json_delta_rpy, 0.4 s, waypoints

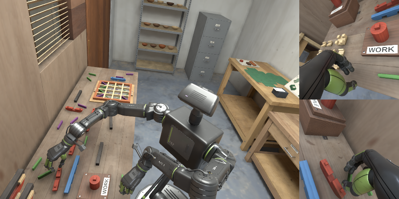R 643 -328 92, 12 1 -99, 99 0 12, 20, tips 14 29 124, 24 64 125, 7 65 125, -10 40 66, -21 39 60. L 416 -22 91, 0 0 -100, -100 2 0, 21, tips 15 -29 125, 23 -65 125, 6 -65 125, -10 -41 66, -21 -39 59. Base. Camera 794 377 984, -61 -58 -54, -74 65 14

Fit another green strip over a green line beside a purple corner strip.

{"right": {"position": {"x": 3.1, "y": -90.8, "z": -2.3}, "rotation": {"roll": -0.3, "pitch": -2.7, "yaw": -27.8}, "thumb": {"thumb_x": 0.1, "thumb_y": -0.1, "thumb_z": 0.0}, "index": {"index_x": 0.0, "index_y": 0.1, "index_z": 0.0}, "middle": {"middle_x": 0.0, "middle_y": 0.1, "middle_z": 0.0}, "ring": {"ring_x": 0.0, "ring_y": -0.2, "ring_z": -0.7}, "little": {"little_x": 0.2, "little_y": 0.0, "little_z": 0.1}}, "left": {"position": {"x": -3.8, "y": -34.6, "z": -3.2}, "rotation": {"roll": -0.3, "pitch": 0.5, "yaw": -26.7}, "thumb": {"thumb_x": 0.1, "thumb_y": 0.1, "thumb_z": 0.0}, "index": {"index_x": 0.0, "index_y": -0.1, "index_z": 0.0}, "middle": {"middle_x": 0.0, "middle_y": -0.1, "middle_z": 0.0}, "ring": {"ring_x": 0.0, "ring_y": 0.1, "ring_z": -0.7}, "little": {"little_x": -0.1, "little_y": -0.1, "little_z": -0.6}}, "base": {"forward": 0.0, "left": -0.1, "turn_left": 0.0}}
